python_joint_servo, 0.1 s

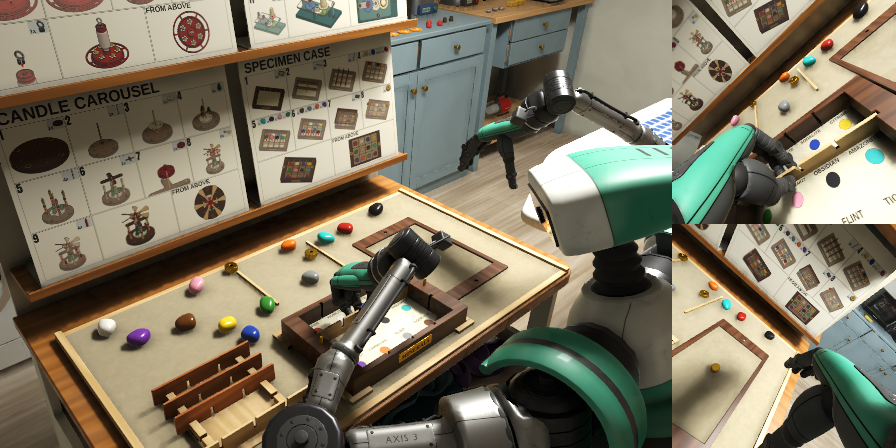R joints 145 73 -83 120 91 -92 47, 497 -255 185, 2 1 -100, 100 1 2, 96, tips 15 -12 123, 21 106 124, 4 106 125, -13 107 122, -28 104 102. L joints 99 55 -61 136 57 -97 67, 501 132 41, 8 4 -100, -100 5 -8, 1, tips 15 -39 124, 25 -54 126, 6 -55 125, -10 -43 56, -22 -41 51. Torso joints 80. Base. Camera -51 763 709, 60 -62 -50, -72 -70 1
right.servo_j([2.536, 1.274, -1.455, 2.097, 1.582, -1.613, 0.819])
right.gripper.move(0.096)
right.move_thumb(0.015, -0.012, 0.123)
right.move_index(0.021, 0.106, 0.124)
right.move_middle(0.004, 0.106, 0.125)
right.move_ring(-0.013, 0.107, 0.122)
right.move_little(-0.028, 0.104, 0.102)
left.servo_j([1.724, 0.966, -1.061, 2.373, 0.999, -1.694, 1.173])
left.gripper.move(0.001)
left.move_thumb(0.015, -0.039, 0.124)
left.move_index(0.025, -0.054, 0.126)
left.move_middle(0.006, -0.055, 0.125)
left.move_ring(-0.010, -0.043, 0.056)
left.move_little(-0.022, -0.041, 0.051)
torso.move(0.080)
base.move(0.000, 0.000, 0.000)

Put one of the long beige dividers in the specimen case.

right.servo_j([2.537, 1.274, -1.454, 2.097, 1.582, -1.613, 0.819])
left.servo_j([1.727, 0.967, -1.059, 2.374, 1.003, -1.696, 1.172])
left.gripper.move(0.003)
left.move_thumb(0.015, -0.037, 0.124)
left.move_index(0.025, -0.056, 0.126)
left.move_middle(0.006, -0.057, 0.125)
left.move_ring(-0.010, -0.042, 0.056)
left.move_little(-0.021, -0.041, 0.052)
